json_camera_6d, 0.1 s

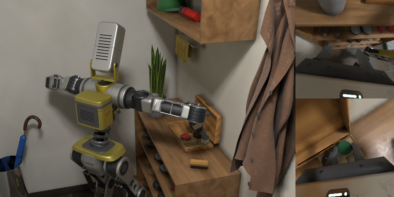R 335 219 1897, 52 79 33, -7 42 -91, 42. L -192 69 2183, 65 68 33, -1 44 -90, 75. Base. Camera 1054, -1 -91 -41
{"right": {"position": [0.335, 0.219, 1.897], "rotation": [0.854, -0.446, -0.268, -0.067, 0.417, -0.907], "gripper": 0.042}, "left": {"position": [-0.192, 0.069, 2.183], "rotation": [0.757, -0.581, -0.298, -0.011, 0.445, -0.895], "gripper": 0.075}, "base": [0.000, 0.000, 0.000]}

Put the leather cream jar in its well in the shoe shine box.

{"right": {"position": [0.335, 0.224, 1.900], "rotation": [0.855, -0.446, -0.267, -0.066, 0.416, -0.907], "gripper": 0.032}, "left": {"position": [-0.192, 0.069, 2.183], "rotation": [0.758, -0.581, -0.297, -0.010, 0.444, -0.896], "gripper": 0.075}, "base": [0.000, 0.000, 0.000]}
